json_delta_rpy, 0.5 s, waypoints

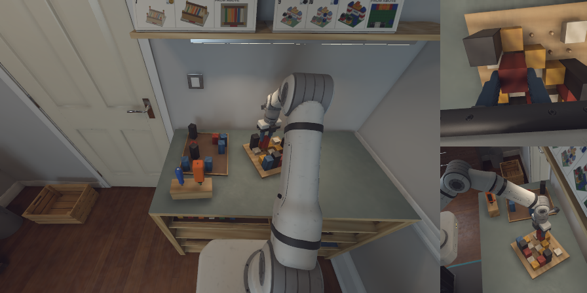R 671 -89 128, 0 0 -100, 33 -94 0, 36. Base. Camera 4 151 755, 69 1 -72, 1 -100 0

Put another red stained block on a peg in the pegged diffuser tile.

{"arm": {"position": {"x": 1.4, "y": -0.6, "z": -36.7}, "rotation": {"roll": 0.0, "pitch": -0.1, "yaw": 0.0}, "grip": 0.25}, "base": {"forward": 0.1, "left": 0.0, "turn_left": 0.0}}
